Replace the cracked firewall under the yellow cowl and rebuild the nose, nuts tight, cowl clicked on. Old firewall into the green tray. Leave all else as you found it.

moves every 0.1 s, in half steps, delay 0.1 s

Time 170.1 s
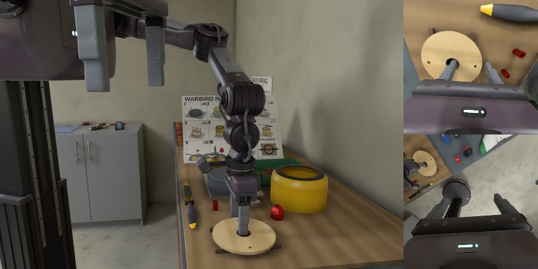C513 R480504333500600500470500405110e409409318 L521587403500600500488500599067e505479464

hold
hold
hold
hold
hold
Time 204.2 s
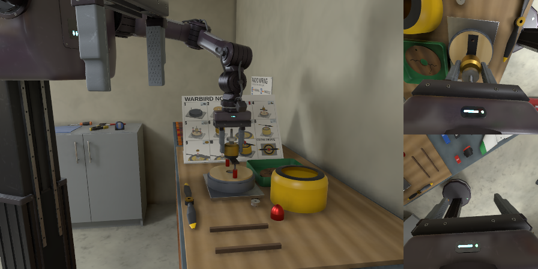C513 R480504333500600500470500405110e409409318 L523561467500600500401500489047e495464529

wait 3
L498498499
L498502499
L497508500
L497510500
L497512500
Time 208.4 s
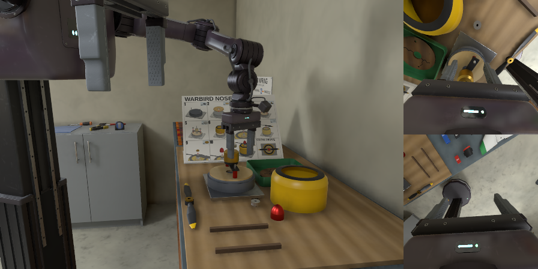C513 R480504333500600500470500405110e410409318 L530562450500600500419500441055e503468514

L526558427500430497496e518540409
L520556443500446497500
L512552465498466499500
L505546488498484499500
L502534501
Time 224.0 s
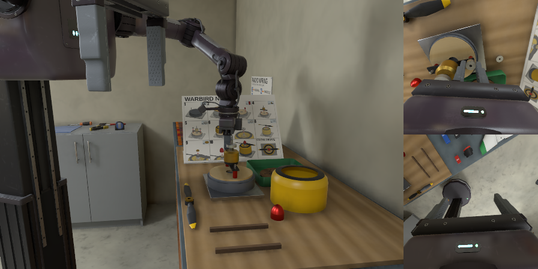C513 R480504333500600500470500405110e409409318 L522567480500600500531500595024e489462536

L497498500500618500500e508486494
L497498500500618500500
L497498500500618500500
L497498500500618500500
L497498500500618500500e509488489
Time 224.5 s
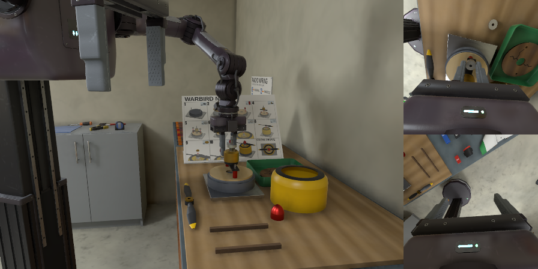C513 R480504333500600500470500405110e409409318 L522567480500600500597500525024e490459535

L497498500500618500500
L497498500502610501510
L497498500502574501506
L497498500500536500500
hold
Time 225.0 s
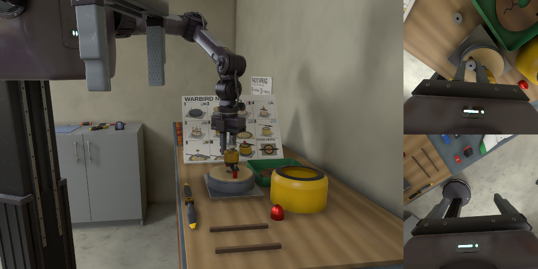C513 R480504333500600500470500405110e409409318 L522567480500600500573500432024e491457534

hold
hold
hold
hold
L497496500500452500500
L497496500500402500500e503506500
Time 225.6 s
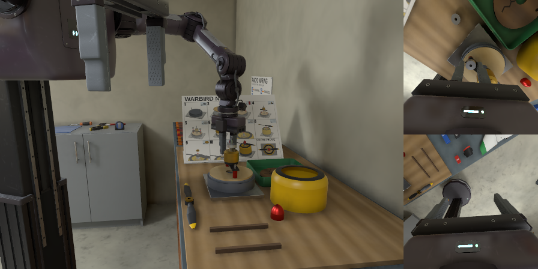C513 R480504333500600500470500405110e409409318 L522567480500600500574500433030e491457534

L499498502500384500500
L500498500500382500500
L497498500500382500500
L499498502501382498500e501508498
L499498502500382497500
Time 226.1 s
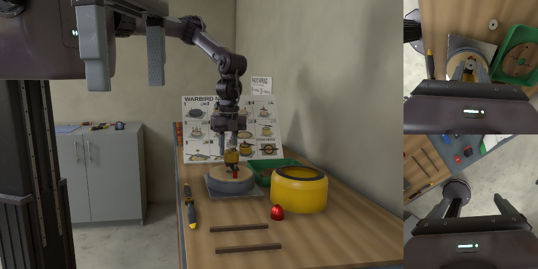C513 R480504333500600500470500405110e410409318 L522567480500600500594500535030e490459535

L497498500500382497500
L497498500500382500500
L497500500500382500500e504506495
L498500499500382500500
L498498499500384500500
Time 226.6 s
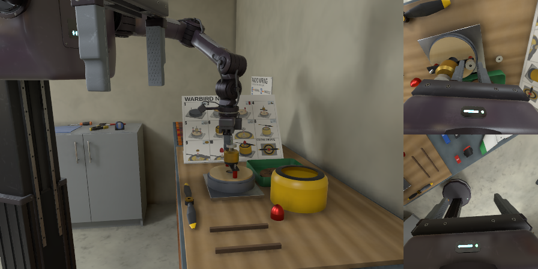C513 R480504333500600500470500405110e410409318 L521567480500600500509500600030e489462536

L499498502501384498500
L499498502501382498500e501506498
L497498500500382500500
L497498500498382499500
L497500500500382500500
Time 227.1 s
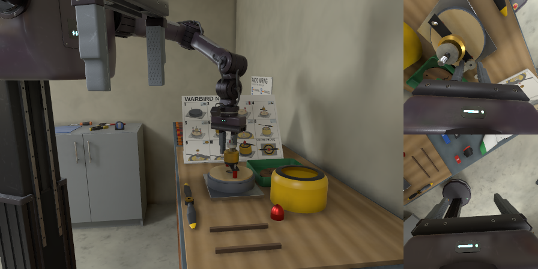C513 R480504333500600500470500405110e409409318 L522567480500600500414500552030e488464536

L497500500500382500500e504504495
L498498499500384500500
L498498499500384500500
L497500500500382500500
L497498500501382498500
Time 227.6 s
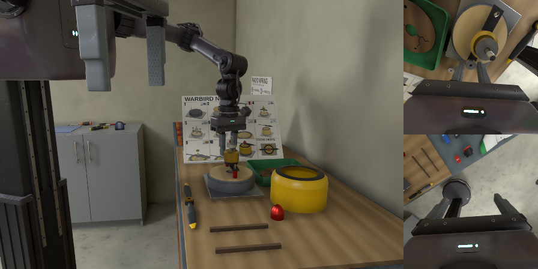C513 R480504333500600500470500405110e409409318 L522567480500600500410500456030e487466537

L497500500501382498500e503504497
L497502500500384500500
L498500499498384499500
L497500500500390500480
L497498500500424500500
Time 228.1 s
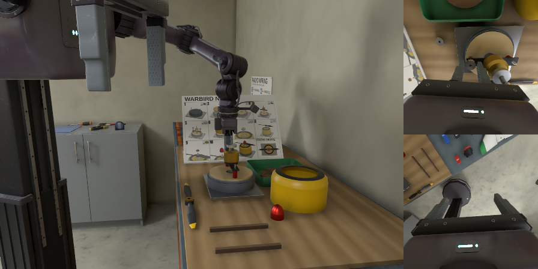C513 R480504333500600500470500405110e410409318 L522567480500600500511500401030e486468537

L497498500500464500500
L499498502500488500500
hold
hold
hold
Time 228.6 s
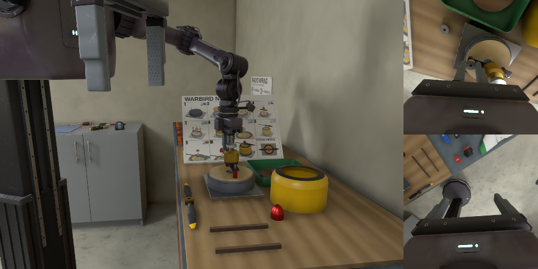C513 R480504333500600500470500405110e410409318 L522567480500600500536500407022e486469537

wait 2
L497498500500550500500e507494495
L497498500500600500500
L497498500500616500500
L497498500500616500500e507492495
L497498500500618500500
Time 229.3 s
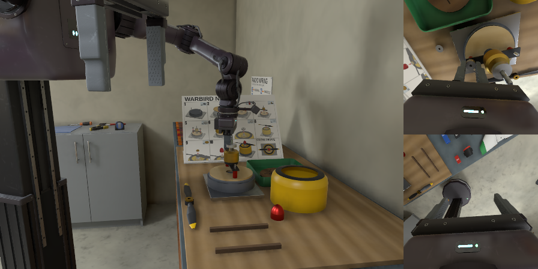C513 R480504333500600500470500405110e409409318 L522567480500600501468500405022e486468537

L497498500500618500500
L497498500500618500500
L497498500500618500500e508488494
L497498500500616500500
L497498500500616500500
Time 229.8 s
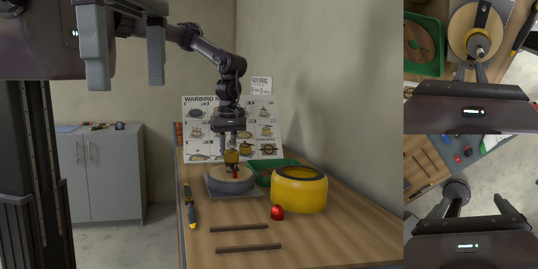C513 R480504333500600500470500405110e409409318 L522567480501600500401501488022e487465537

L497498500502618501500
L497498500502618501500
L497498500500618500500e508488494
L497498500500618500500
L497498500502618501500
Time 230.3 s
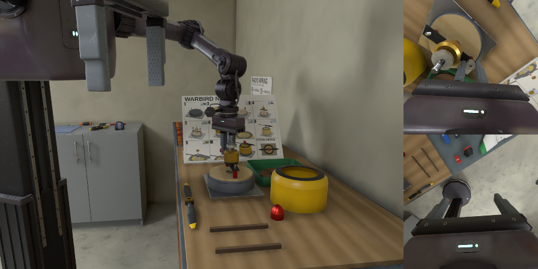C513 R480504333500600500470500405110e409409318 L522567480501600500445500583022e488463536

L497498500502618501500
L497498500500618500500
L497498500500618500500e508490491
L497498500502618501500
L497498500502618501500
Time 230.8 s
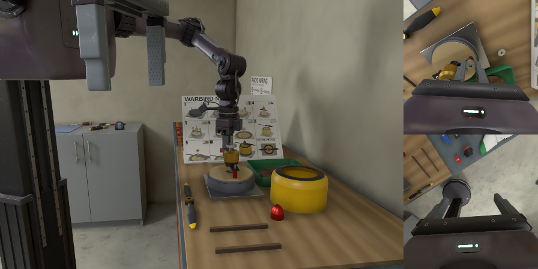C513 R480503333500600500470500405110e409409318 L522567480501600500551500586022e489461535

L497498500500618500500
L498498499500618500500e511486491
L497498500500616500500
L497498500500616500500
L497498500502618501500
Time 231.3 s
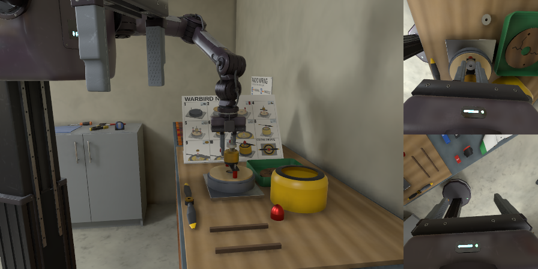C513 R480504333500600500470500405110e409410318 L522567480501600500600499492022e490458534

L497498500502612501510
L497498500500576500508e509490489
L497498500500536500500
L497498500502512501500
hold
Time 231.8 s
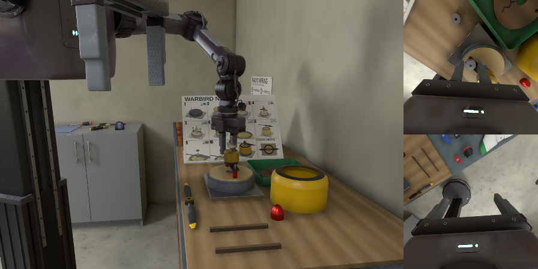C513 R480504333500600500470500405110e410409318 L522567480501600500571500430030e491456533

hold
hold
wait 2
L497498500498450499500
L497496500498400499500
L497496500500384500500
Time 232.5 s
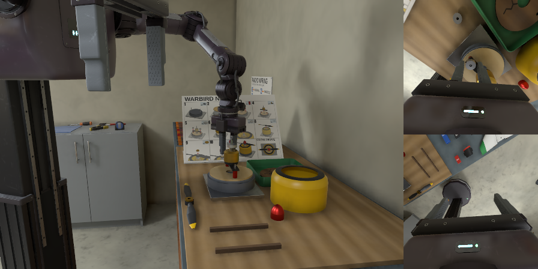C513 R480504333500600500470500405110e409409318 L522567480500600500581500441030e491457533

L499498502500384500500
Re507502501 L500500500500384500500e501506498
L500500500500382500500
L498498499501382498500
L496498502501382498500
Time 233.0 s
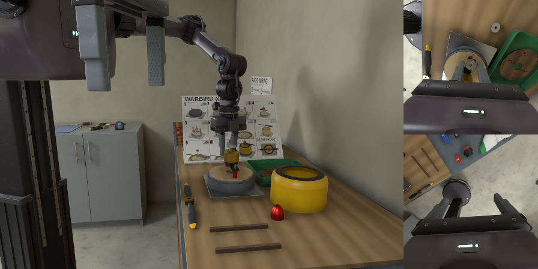C513 R480504333500600500470500405110e409410318 L522567480500600500589500546030e490459535

L497498500498384499500e499504502
L497498500498382499500
L497498500500382500500
L497500500500382500500
L500500500501382498500
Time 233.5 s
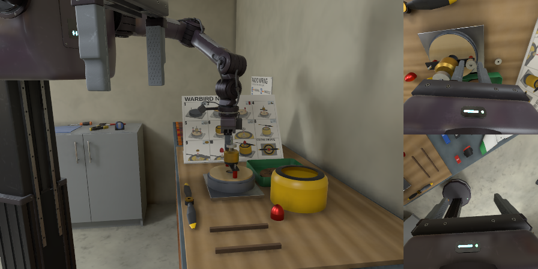C513 R480504333500600500470500405110e409409318 L521567480500600500498500600030e488462536

L499498502500382500500e501504498
L497498500500384500500
L497498500500384500500
L497500500500382500500
L497498500500382500500
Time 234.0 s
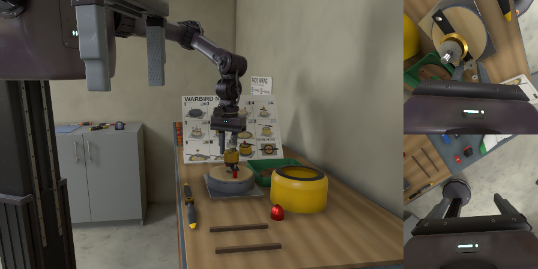C513 R480504333500600500470500405110e410409318 L522567480500600500409500542030e487464536

L497498500500382500500e504502495
L497498500500384500500
L498498499501384498500
L497500500500382500500
L498500499500382500500
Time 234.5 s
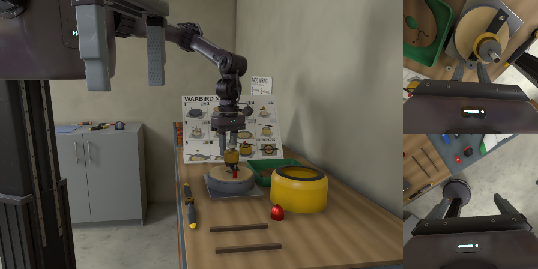C513 R480504333500600500470500405110e410409318 L522567480500600501422500437030e487466537

L497502500500382500500
L497500500500382500500e503504497
L497500500500390500480
L498498499500426497500
L497498500500464500500
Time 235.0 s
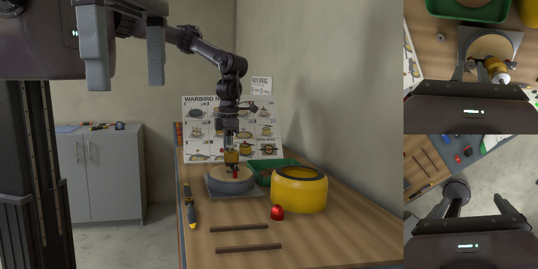C513 R480504333500600500470500405110e410409318 L522567480500600500521500402030e486468537

L497498500500488500500
hold
hold
hold
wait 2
L497500500500550500500
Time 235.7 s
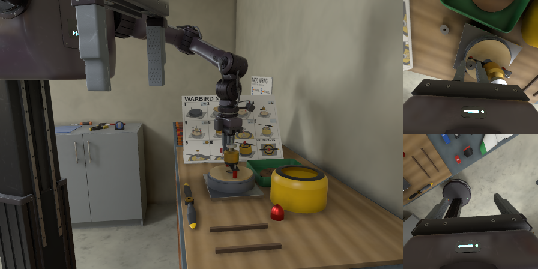C513 R480504333500600500470500405110e410409318 L522567480500600501536501407024e486468537

L497500500500600500500
L497500500500616500500e507492495
L497500500499616502500
L497500500499618502500
L497500500500618500500
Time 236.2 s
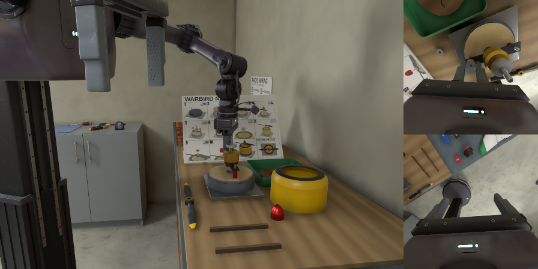C513 R480504333500600500470500405110e409410318 L522567480501600500468501405024e487467537

L497500500500618500500e508490494
L497500500500618500500
L497500500500618500500
L497500500500618500500
L497500500502616501500e509492492
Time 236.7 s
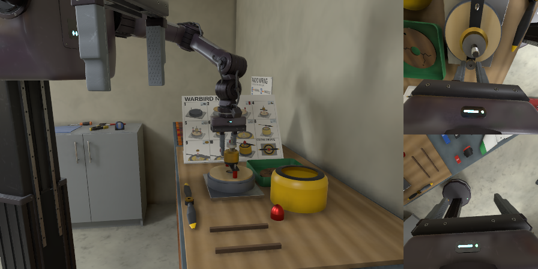C513 R480504333500600500470500405110e409410318 L522567480500600500400500499024e487465537

L497500500502618501500
L497500500500618500500
L497500500500618500500
L497500500502618501500e511488491
L497500500502618501500
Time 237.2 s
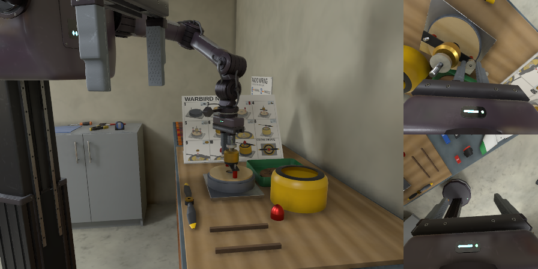C513 R480504333500600500470500405110e410409318 L522567480501600500455500589024e488463536

L497500500502616501500
L497500500502618501500
L497500500500618500500e508488494
L497500500500618500500
L497500500500618500500
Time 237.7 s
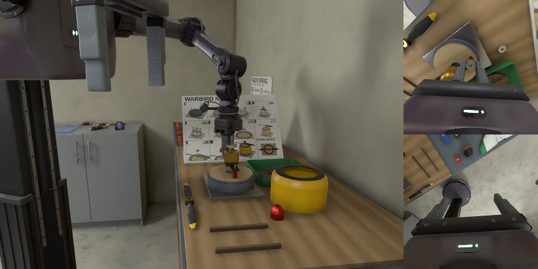C513 R480504333500600500470500405110e409410318 L522567480500600500560500580024e489460535

L497500500502618501500
L497500500502618501500
L497500500500616500500
L497500500499618502500
L497500500499612502510
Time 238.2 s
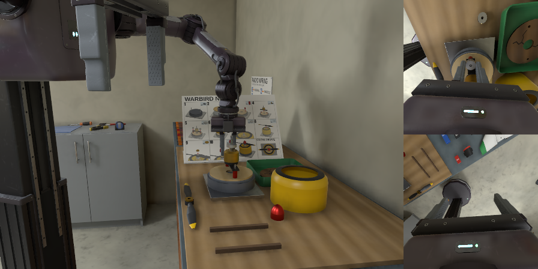C513 R480504333500600500470500405110e409410318 L522567480500600501598500481024e490459534

L497500500500574500506
L497500500502534501500
L497500500500512500500
hold
L499498502500500500500
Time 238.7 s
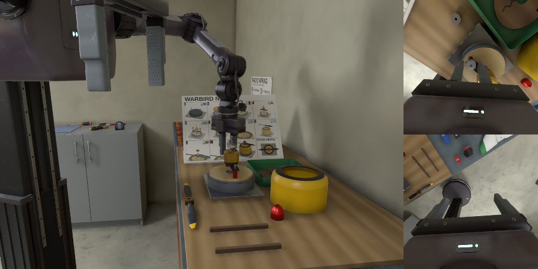C513 R480504333500600500470500405110e409410318 L522568480500600500571500430030e490458534

hold
L498498499
L498498499
hold
hold
L497496500500452500500
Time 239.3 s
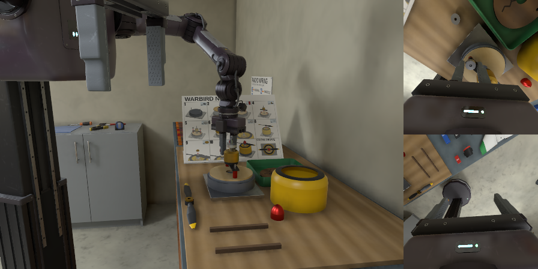C513 R480504333500600500470500405110e409410318 L522568480500600500571500430030e491458534

L497496500500404500500
L497498500500388500500
L499498502501388498500
L499498502501386498500
L498498499498386499500e500504500
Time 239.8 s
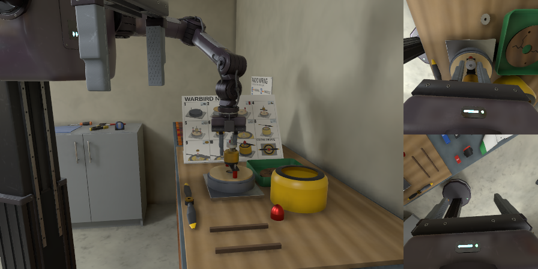C513 R480504333500600500470500405110e409410318 L522567480500600501599500511030e490460535

L497500500498386499500
L497500500500386500500
L497498500500386500500
L499498502501386498500
L499498502501386498500
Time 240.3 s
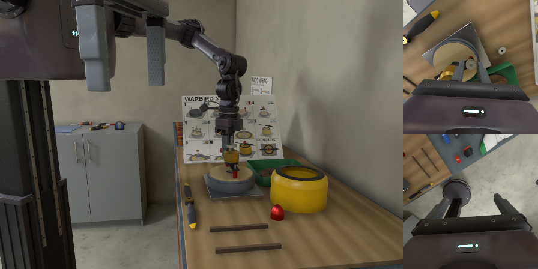C513 R480504333500600500470500405110e409410318 L522567480500600500537500593030e488462536

L497498500500388500500e503504497
L497500500500388500500
L498498499498386499500
L497500500500386500500
L497502500500388500500
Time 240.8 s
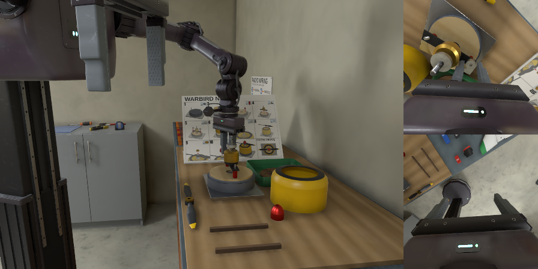C513 R480504333500600500470500405110e409410318 L522567480500600500435500576030e487465537

L497502500501386498500e504504495
L497500500501394498480
L498498499500428500500
L497498500500466500500
L497498500500488500500
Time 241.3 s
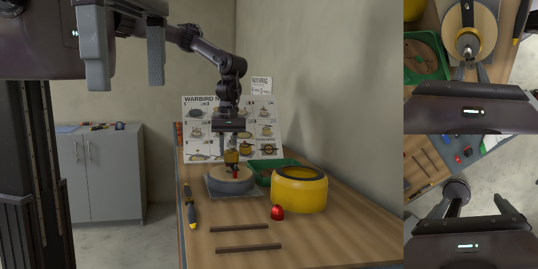C513 R480504333500600500470500405110e410409318 L522568480500600500400500503027e487466537

hold
hold
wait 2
L497498500500548500500
L497498500500596500500
L497498500500612500500e507490495
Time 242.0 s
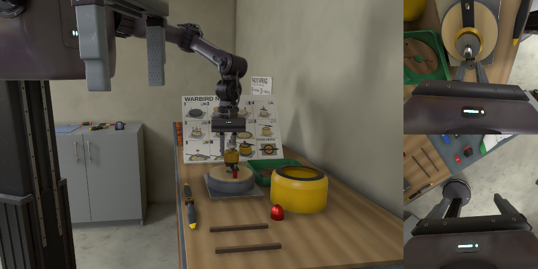C513 R480504333500600500470500405110e409409318 L522568480500600500401500512023e487466537

L497498500500612500500
L497498500500614500500
L497498500500614500500
L497498500502614501500
L497498500502614501500e511490491
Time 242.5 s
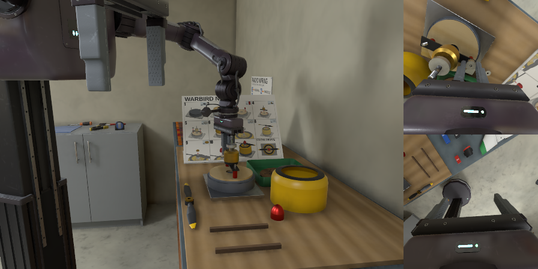C513 R480504333500600500470500405110e409410318 L522568480501600500463500593023e487464536

L497498500500614500500
L497498500500614500500
L500498500500612500500
L500498500500614500500e509486492
L498498499500616500500
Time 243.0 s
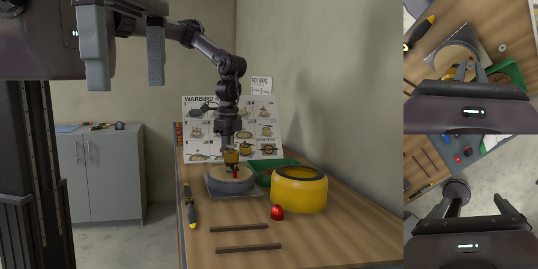C513 R480504333500600500470500405110e409410318 L521568480500600500556500583022e488463536

L498498499500616500500
L497498500500616500500
L497498500500616500500
L497498500500618500500e511488488
L497498500500610500500
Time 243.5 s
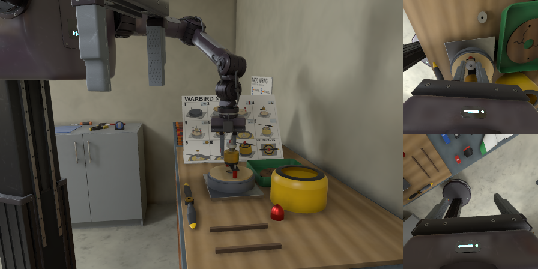C513 R480504333500600500470500405110e409410318 L522568480500600500598500481024e489460535

L499498502500574500500
L499498502500538500500
hold
hold
hold
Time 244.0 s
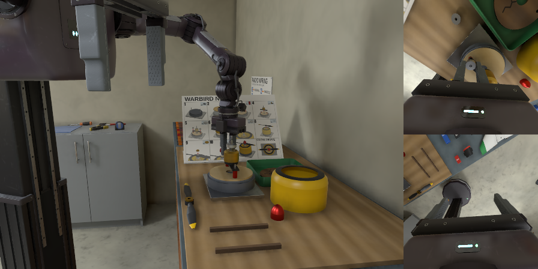C513 R480504333500600500470500405110e409410318 L522568480500600500572500431023e490458534

L497498500500502500510
L497498500500502500509
hold
hold
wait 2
L497492500
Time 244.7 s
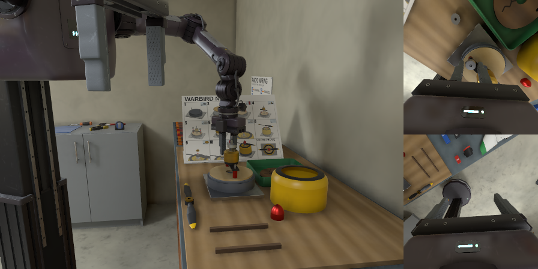C513 R480504333500600500470500405110e409410318 L522568480500600500571500430032e490458534

L497478500
L499460502500494500500
L500442506500480500500
L502450513500452500500
L504476522500420500500
